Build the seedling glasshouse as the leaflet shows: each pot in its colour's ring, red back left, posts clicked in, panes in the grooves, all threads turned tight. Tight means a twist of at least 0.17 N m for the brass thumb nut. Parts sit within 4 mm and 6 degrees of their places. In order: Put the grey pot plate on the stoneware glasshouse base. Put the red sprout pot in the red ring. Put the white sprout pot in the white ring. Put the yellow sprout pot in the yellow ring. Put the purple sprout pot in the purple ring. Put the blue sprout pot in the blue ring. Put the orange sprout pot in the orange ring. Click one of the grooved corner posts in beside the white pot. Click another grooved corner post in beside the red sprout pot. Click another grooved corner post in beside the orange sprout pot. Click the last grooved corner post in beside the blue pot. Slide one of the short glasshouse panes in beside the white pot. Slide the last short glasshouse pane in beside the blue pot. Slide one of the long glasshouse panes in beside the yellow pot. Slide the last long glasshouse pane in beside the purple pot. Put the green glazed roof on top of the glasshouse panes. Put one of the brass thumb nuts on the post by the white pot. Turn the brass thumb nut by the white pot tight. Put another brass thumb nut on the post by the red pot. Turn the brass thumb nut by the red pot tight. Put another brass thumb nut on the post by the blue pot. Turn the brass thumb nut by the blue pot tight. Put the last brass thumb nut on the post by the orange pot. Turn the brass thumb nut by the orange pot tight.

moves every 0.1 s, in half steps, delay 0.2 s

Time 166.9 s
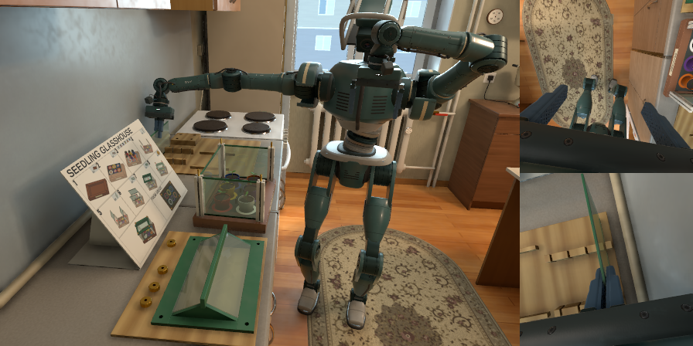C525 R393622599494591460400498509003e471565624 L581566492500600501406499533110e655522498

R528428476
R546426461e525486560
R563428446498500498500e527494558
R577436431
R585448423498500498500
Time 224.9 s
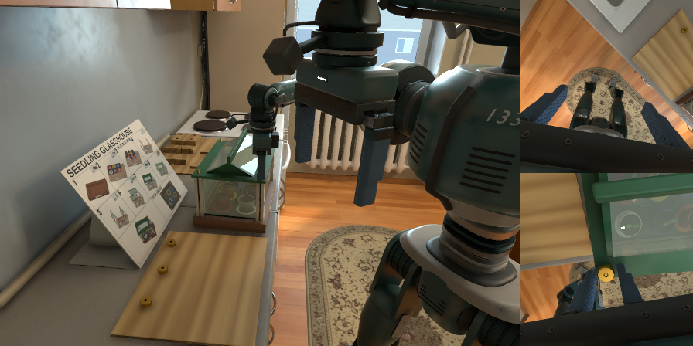C525 R502604468501600501482499598032e555548520 L520544342500600501457499590110e577500294

R500500500500396500500
R500500498500398502500e498500498
R500500500500398500500
R500500502500398500500
R500500500500396500500e500502500
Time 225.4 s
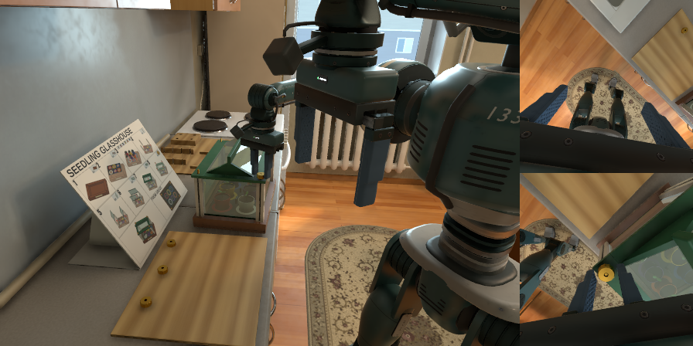C525 R502604468501600500410500543032e555548520 L520545342500600501457499590110e577501294

R500500500500398500500
R500498500500404500500
R500500500500440500500
R500500500500478500500
hold
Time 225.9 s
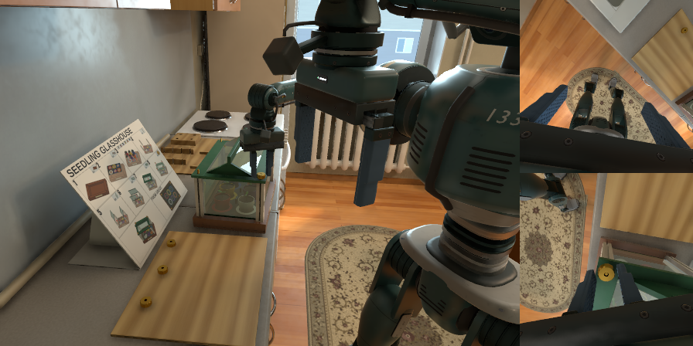C525 R502603468501600500410501457032e555547520 L520544342500600501457499590110e577501294

R500500500500500500500
R500500500500502500468
R500500500500516500500
R500500500500536500500
R500500500500568500500e500508498
R500500500500596500500
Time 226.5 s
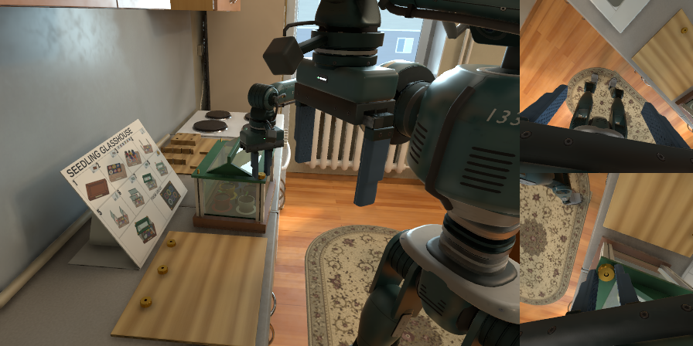C525 R502603468501600500408501460024e555547520 L520544342500600501457499590110e577501294

R500500500500610500500
R500500500500612500500
R500500500500614500500e500502500
R500500500500614500500
R500500500500614500500
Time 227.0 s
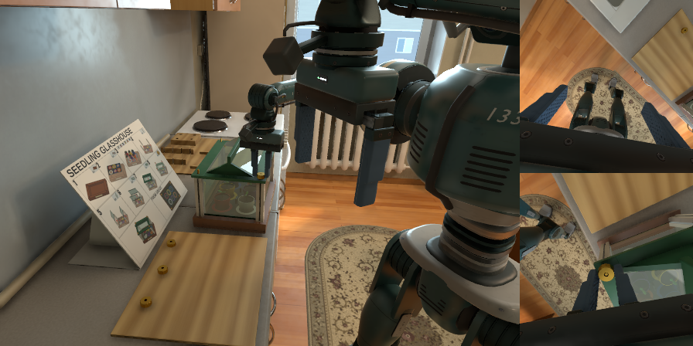C525 R502604468501600500412500548024e555548520 L520545342500600501457499590110e577501294

R500502500500610500500e500504498
R500500500500590500500
R500500500500570500500
R500500500500560500500
R500500500500556500500
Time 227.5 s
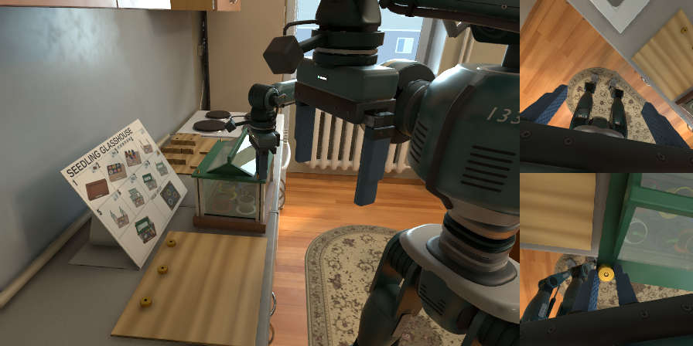C525 R502604468501600501486500599024e555548520 L520544342500600501457499590110e577500294

R500500500500556500500
R500500500500556500500e500504500
R500500500500556500500
R500500500500556500500
R500500500500556500500
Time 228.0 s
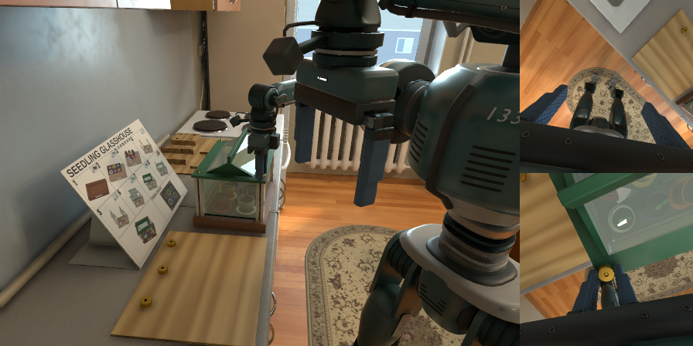C525 R502604468501600501538499592024e555548520 L520545342500600501457499590110e577501294

R500500500500554500500
R500500500500542500500
R500500500500490500500
hold
hold
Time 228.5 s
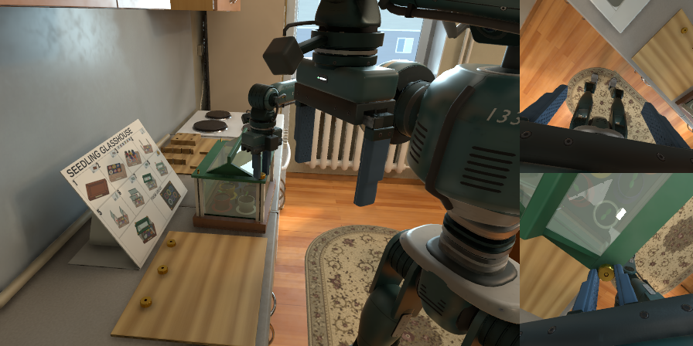C525 R502604468501600501572499569024e555547520 L520544342500600501457499590110e577501294

hold
hold
R500500500500512500500
R500500500500528500500
R500500500500536500500
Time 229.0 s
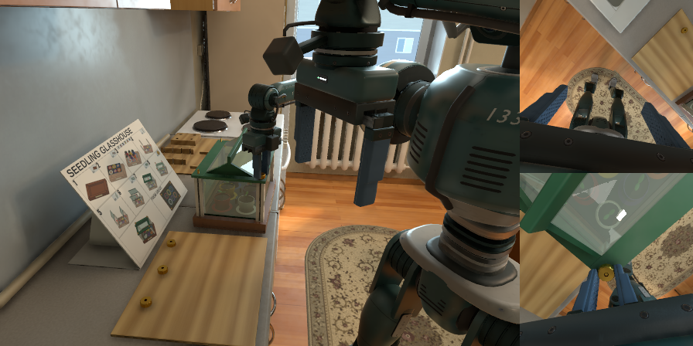C525 R502604468501600501567499574024e555547520 L520544342500600501457499590110e577501294

R500500500500534500500
R500500500500522500500
hold
hold
hold
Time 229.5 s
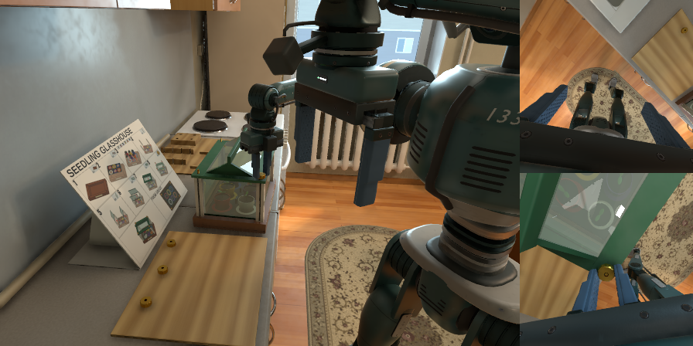C525 R502604468501600501582499558024e555547520 L520544342500600501457499590110e577501294

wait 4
R500500500500508500500
R500500500500514500500
R500500500500518500500
R500500500500518500500e500510498
hold
hold
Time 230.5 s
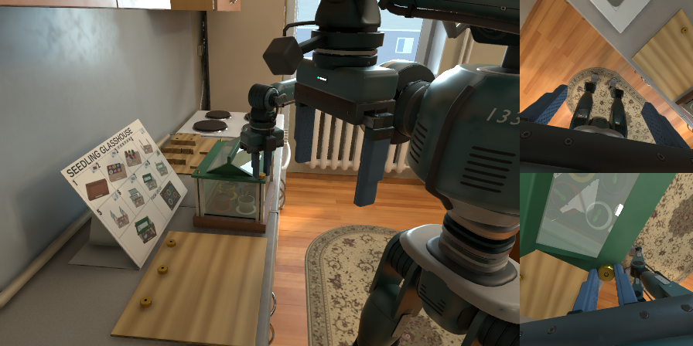C525 R502604468501600501587499550024e555548520 L520544342500600501457499590110e577500294

hold
hold
R500500500500510500500
R500500500500516500500
R500500500500520500500
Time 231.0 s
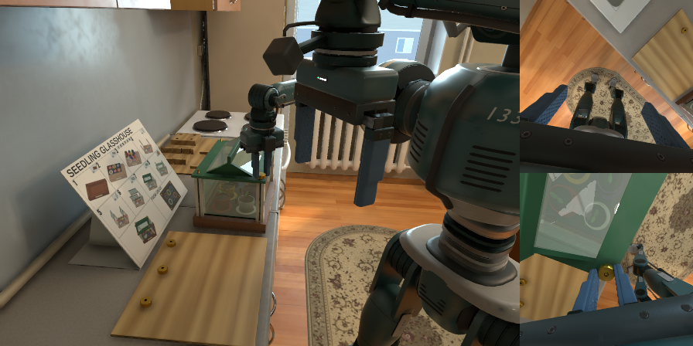C525 R502604467501600501589499546024e555548520 L520545342500600501457499590110e577500294

R500500500500520500500
hold
R500500500500506500500
hold
hold
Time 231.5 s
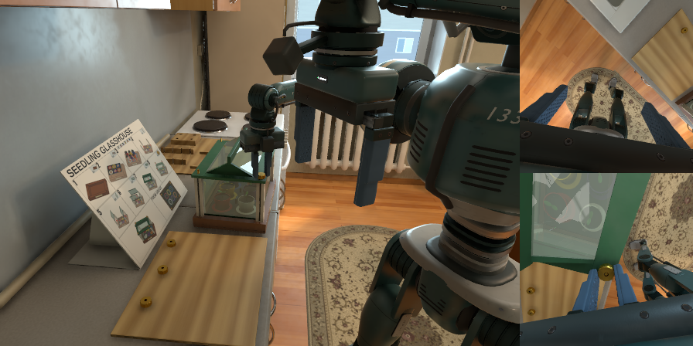C525 R502604467501600501594499535023e555548520 L520544342500600501457499590110e577500294

R500500500500502500517
hold
hold
hold
hold
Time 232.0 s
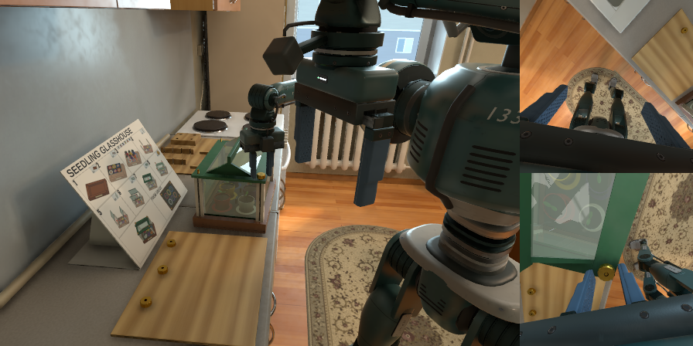C525 R502604467501600501594499534040e555548520 L520544342500600501457499590110e577500294

hold
R500498500
R500484498500498500500
R494468491500492500500
R476462472500474500500
R456468451500456500500
R440490430500438500500
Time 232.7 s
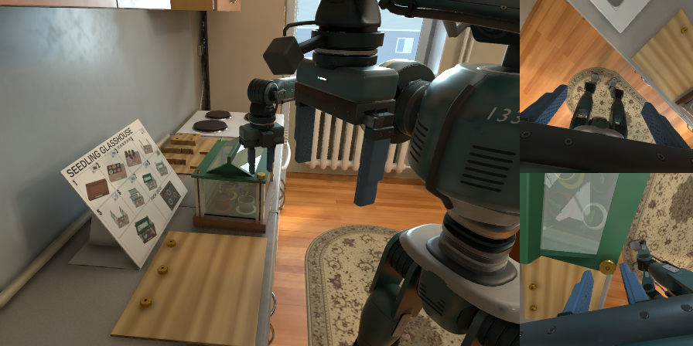C525 R500598465501600501591499542040e551547519 L520544342500600501457499590110e577500294

R430516417500424500500
R427536412500420500500
R427546412500420500500
R424552410498418500500
R424556410498418502500
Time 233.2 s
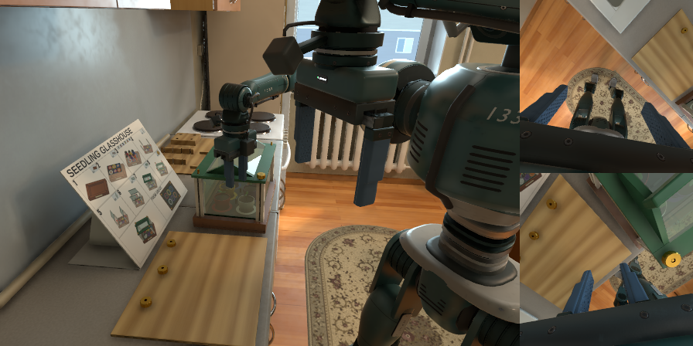C525 R482603444501600501545498589040e524541505 L520544342500600501457499590110e577500294

R424556410498418502500e422502407
R424556410500420502500
R423554413498420502500
R425556414498420502500
R423556413498418502500
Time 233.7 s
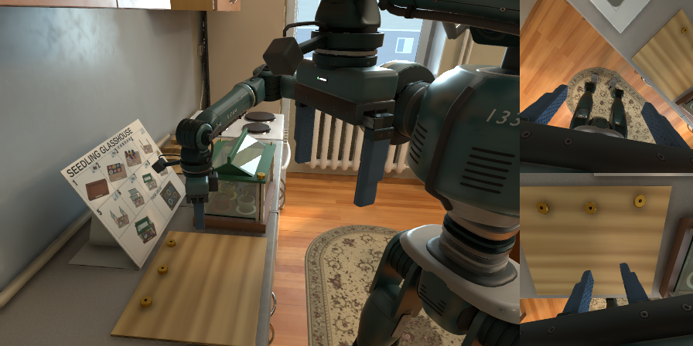C525 R462617420501600501472499596040e503543479 L520544342500600501457499590110e577501294

R425554412500420502500
R430552417500426502500
R436546427498432502500
R452534448498450502500
R469522467500468502500
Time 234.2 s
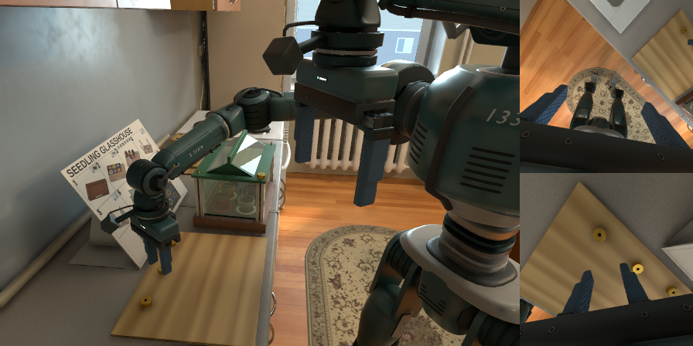C525 R443631398501600501417500556040e496554446 L520544342500600501457499590110e577501294

R483512487500484502500
hold
hold
hold
R500512498
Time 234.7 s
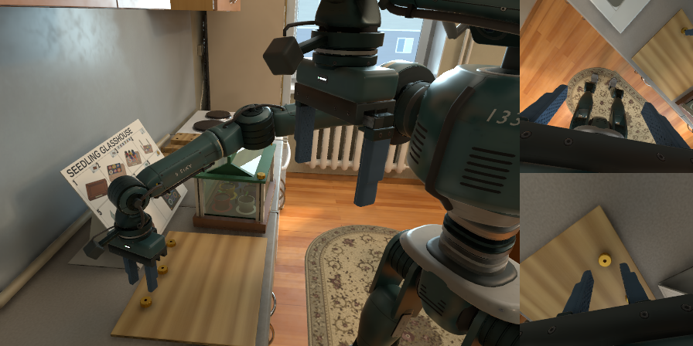C525 R439634394500600501409500542040e497557436 L520544342500600501457499590110e577501294

R500524498
R501540496
R501546496
R502542498
R500528500
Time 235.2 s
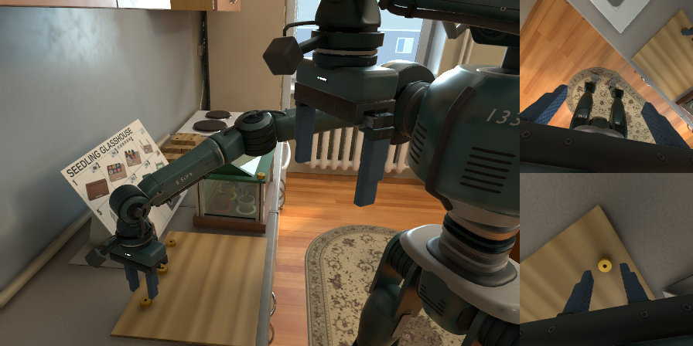C525 R439641393500600501409499542040e499562431 L520544342500600501457499590110e577501294

R500514500
hold
hold
R500500500500500500460
hold
hold
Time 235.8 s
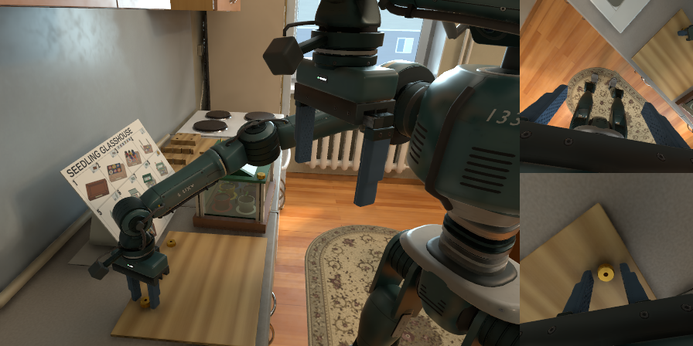C525 R440645393500600501409499542040e500565429 L520544342500600501457499590110e577501294

hold
hold
hold
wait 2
R500484500500498500500
R500464502500496500500
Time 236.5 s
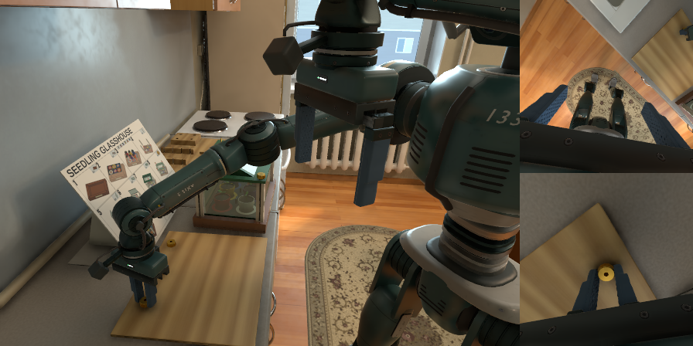C525 R439645393500600501409499542024e500565429 L520544342500600501457499590110e577501294

R501434518500486502500
R507414535500474500500
R512404563500454498500
R515412581500438498500
R517426594500428500500
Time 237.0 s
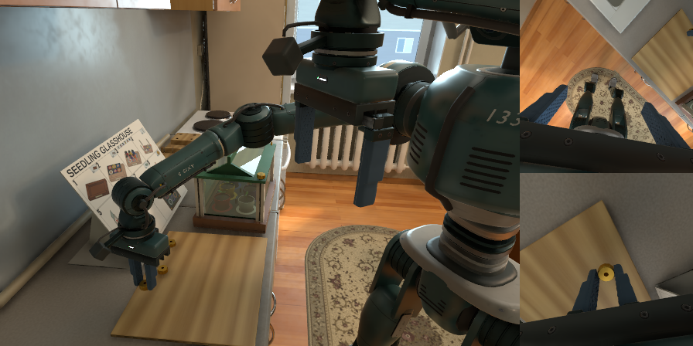C525 R440630398499600501404499528024e496553447 L520544342500600501457499590110e577501294

R519442600502422498500e519458600
R519452604502420498500
R519458604502420498500
R519464602500420500500
R517466603500420500500
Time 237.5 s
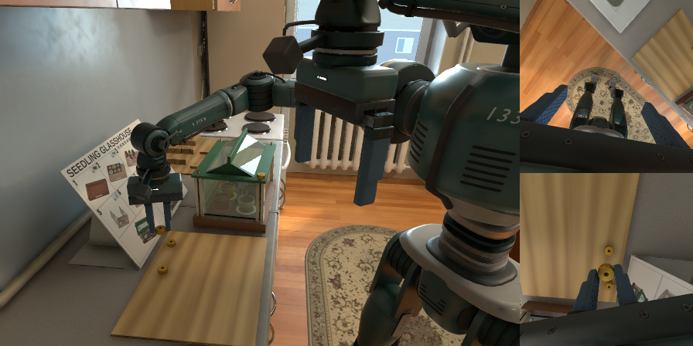C525 R445613423500600501408500462024e501543474 L520544342500600501457499590110e577500294

R519466602502422498500
R519466602502422498500
R519466600500420500500
R518466598500420500500
R516468597502424500500
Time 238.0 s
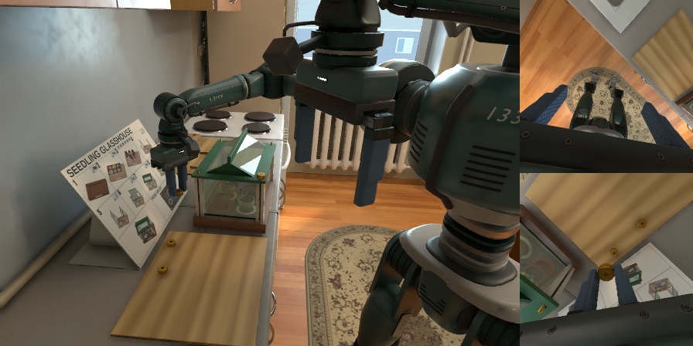C525 R450604451500600501457501410024e513541494 L520544342500600501457499590110e577500294

R514472587502432500500
R512478565502448500500
R508486541502466500500
R503494518500484500500
hold
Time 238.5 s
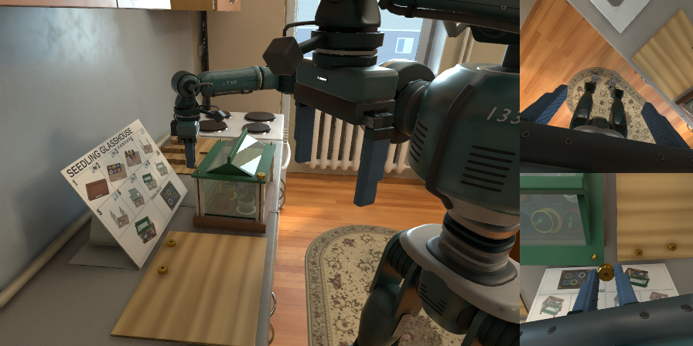C525 R454597472500600501515501401024e522541503 L520544342500600501457499590110e577500294

R500500500
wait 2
R502502502
R506504501
R509506502
R509508502502500498500
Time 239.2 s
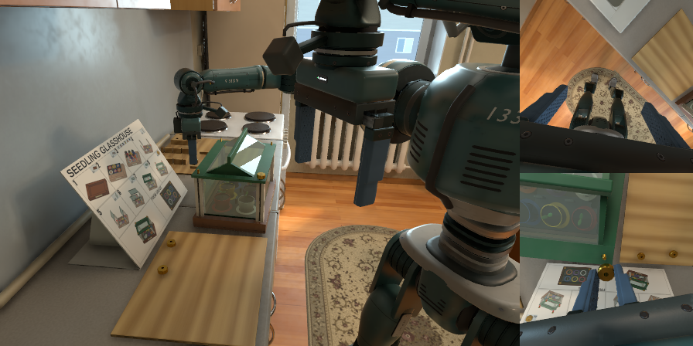C525 R455597474500600501519501402024e523541504 L520544342500600501457499590110e577500294

R508508501
R506508501
R507508503
R504510501
R502512502
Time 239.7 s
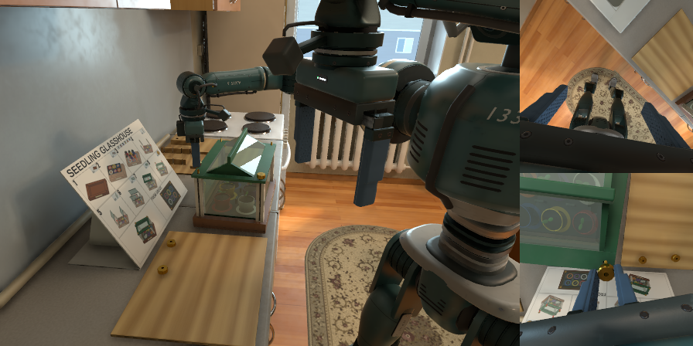C525 R457599474501600501519501402024e524542505 L520544342500600501457499590110e577500294

R500512500
R500512500
R500512500
R500510500
R500508500
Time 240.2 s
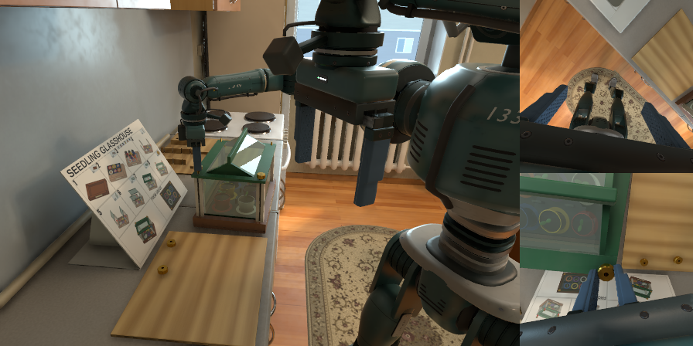C525 R457602474501600502519501402024e525542505 L520544342500600501457499590110e577500294

hold
hold
hold
R500502500498516500500
R500502500498536500500
R500502500498568500500
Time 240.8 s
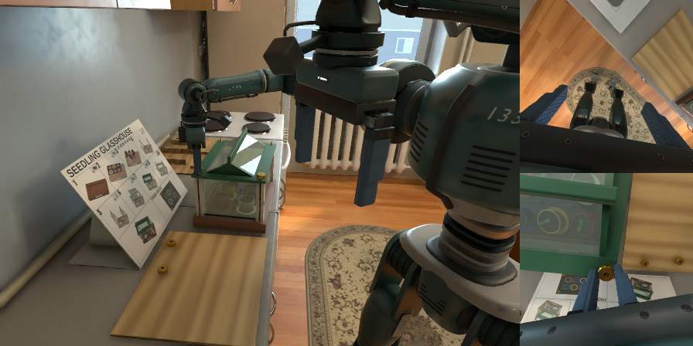C525 R458603474501600502518501402024e525542505 L520544342500600501457499590110e577500294

R500502500498596500500
R500502500498610500500
R500502500500612500500
R500502500500612500500e500494500 Le500500502
R500504500500612500500
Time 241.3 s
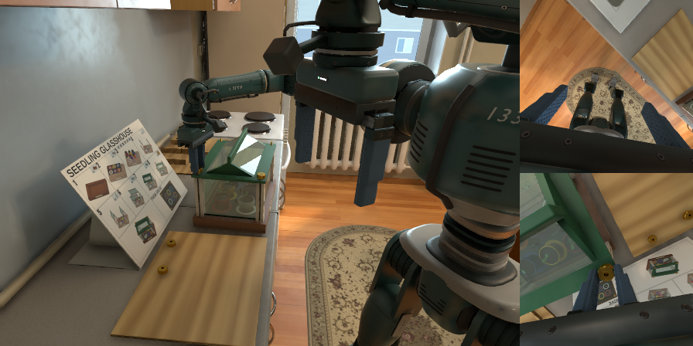C525 R458603475501600501444501417024e525543505 L520544342500600501457499590110e577500294

R500502500500612500500
R500504500500614500500
R500504500498614500500
R500504500500614500500
R500504498500614500500
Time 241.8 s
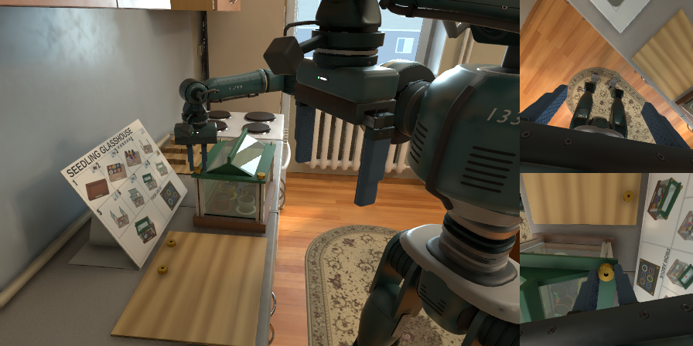C525 R458603475501600501400501506024e525542505 L520544342500600501457499590110e577500294

R498504498500612500500
R498504500500612500500
R498504500500612500500e500494500 Le500500500
R498504500500614500500
R498504500500612500500
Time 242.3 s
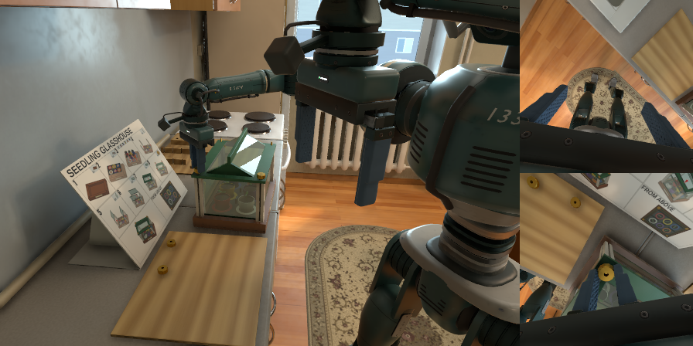C525 R458603474501600501455500590024e525542505 L521544342500600501457499590110e577500294

R498504500500612500500
R498504500500614500500
R498504500498616500500
R498504500498612500500
R498504500500612498500
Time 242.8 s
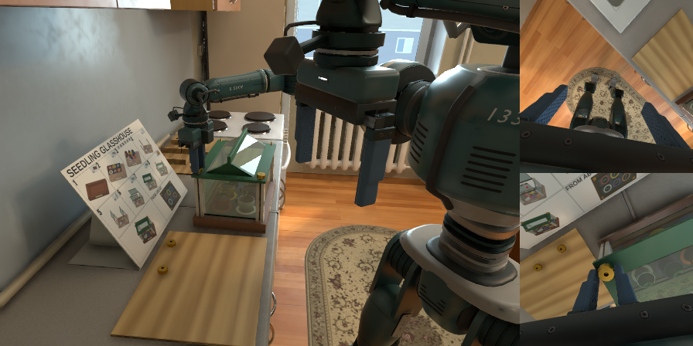C525 R458603474501600501555499583024e525543505 L520544342500600501457499590110e577500294

R498504500500614498500
R498504502500614500500e500494500 Le500500500
R498504502500612500500
R498504502500612500500
R500504502500610500500
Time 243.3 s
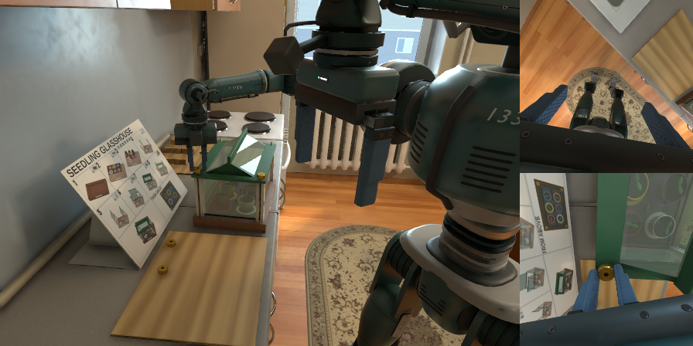C525 R458603474501600501600499495024e525542505 L520544342500600501457499590110e577500294

R500504502500592500500
R500504502500566498510
R500504502500536498509
R500502500500512500500
hold
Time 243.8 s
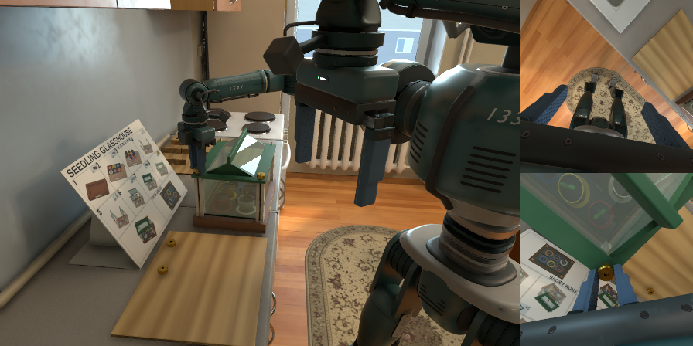C525 R458603475501600501565500424031e525542505 L520544342500600501457499590110e577500294

R500498500500492500500
R500500500500454500500
R500500500500412500500
R500500500500392500500
R500500500500388502500
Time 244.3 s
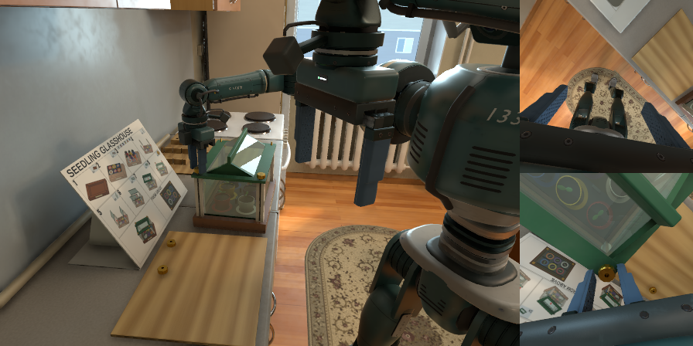C525 R458603474501600501579500439033e525543505 L520544342500600501457499590110e577500294

R500500500500388502500e500494500 Le500500500
R500500500500388500500
R498498498500388500500
R500502500500388500500
R500502500500388500500
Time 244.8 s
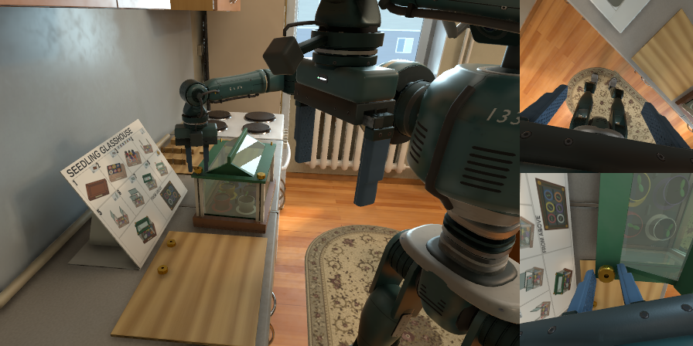C525 R458603474501600501593499537033e525542505 L520544342500600501457499590110e577500294

R500500500500390500500
R500500500500390500500
R500500500500388500500
R500500500498388502500
R500500500498388502500e502496500
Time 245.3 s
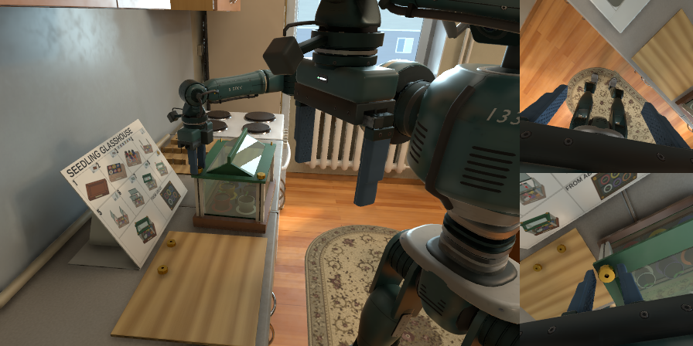C525 R458604474501600501516499599033e525543505 L520544342500600501457499590110e577500294

R500500502500388500500
R500500500500388500500
R500502500500390500500
R500500500500390502500
R500500500500388502500
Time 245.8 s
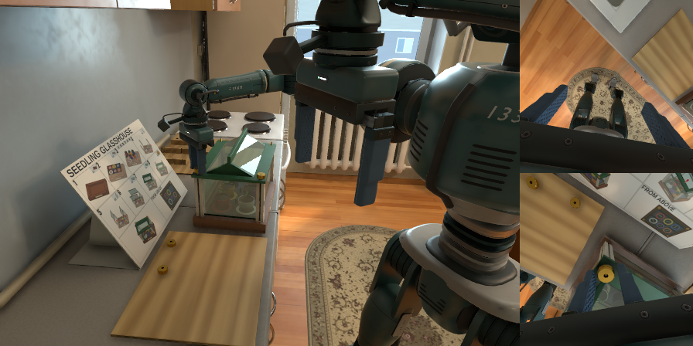C525 R458604474501600500424500564033e525543505 L520545342500600501457499590110e577500294

R500500500500388500500
R500498500500388500500
R500500500500388500500e500494500 Le500500502
R500500500500388500500
R500498500500390500500
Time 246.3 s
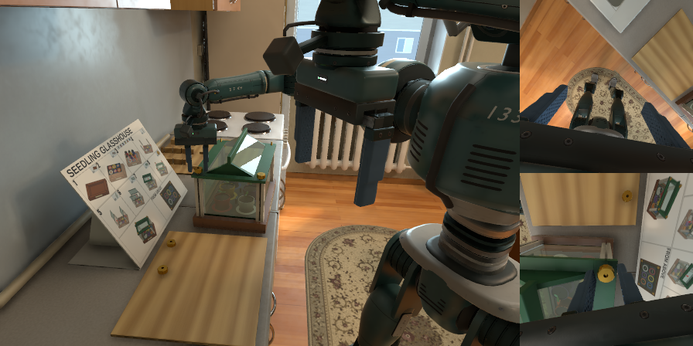C525 R458603474501600501406501467033e525542505 L520544342500600501457499590110e577500294

R500500500500388500500
R500500500500388500500
R500500500500388500500
R500502500500396500500
R500500500500432502500
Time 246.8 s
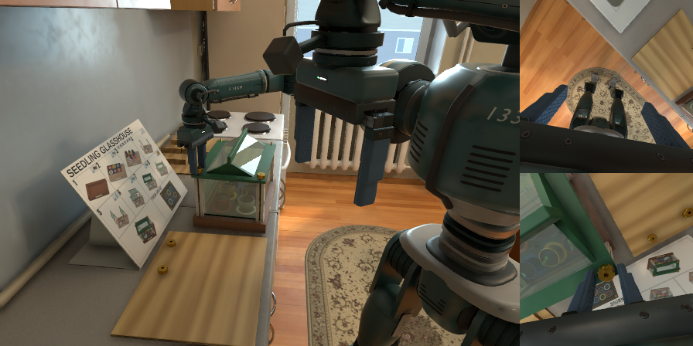C525 R458603474501600501479501402033e525543505 L520544342500600501457499590110e577500294

hold
hold
hold
R500500500500516498468
R500498500500536498500
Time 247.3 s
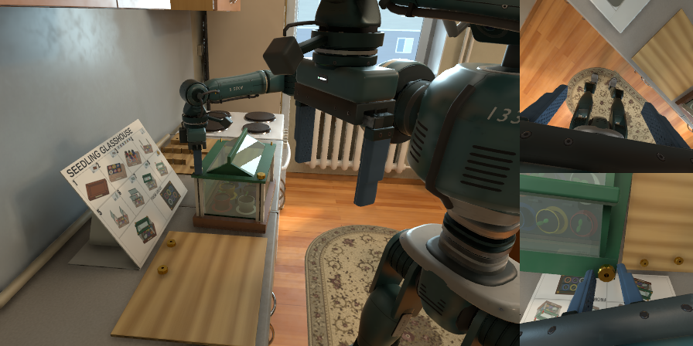C525 R458603474500600501519501402033e525543506 L520544342500600501457499590110e577500294

R500498500500568500500
R500498500502596500500e500494500 Le500500502
R500498500500610500500
R500498500500614500500
R500498500500614500500
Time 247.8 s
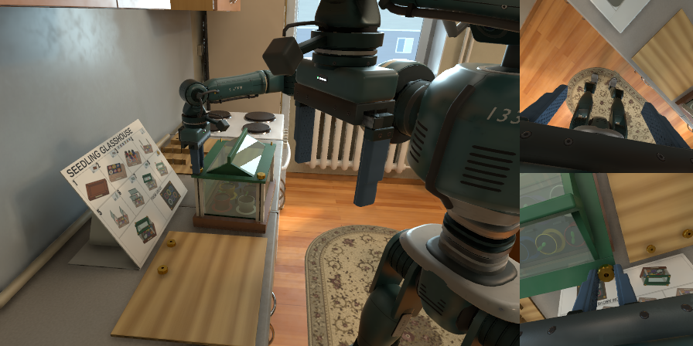C525 R458603474501600501463501407024e525542505 L520544342500600501457499590110e577500294

R500498500500614500500
R500498500500614500500
R500498500500612500500
R500498500500612500500
R500498500500614498500e498492498 Le500500500
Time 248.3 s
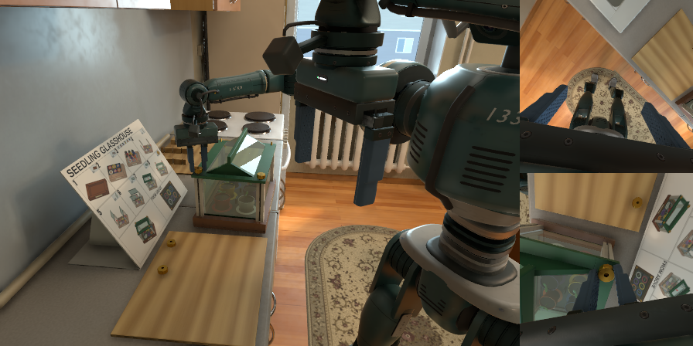C525 R458603474501600501401501486023e525543506 L520544342500600501457499590110e577500294

R500498500500616498500
R500498500500614500500
R500500500500612500500
R500500500500612498500
R500500500500614498500
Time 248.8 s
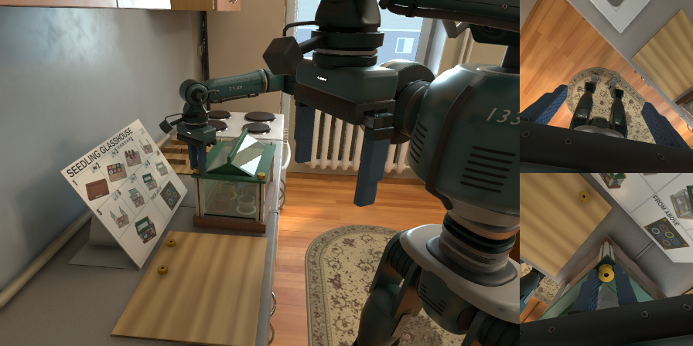C525 R458603474501600501438500578023e525542505 L520544342500600501457499590110e577500294

R500500500500612500500
R500500500500614500500
R500500500500612500500
R500500500500614498500
R500500500500612498500e498494498 Le500500500
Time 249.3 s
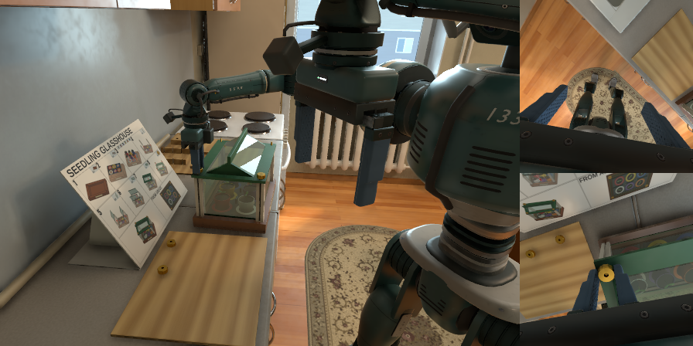C525 R458603474501600501537499593023e525543505 L520544342500600501457499590110e577500294

R500500500502612500500
R500500500502614500500
R500500500500612498500
R500500500500614498500
R500500500500612498500
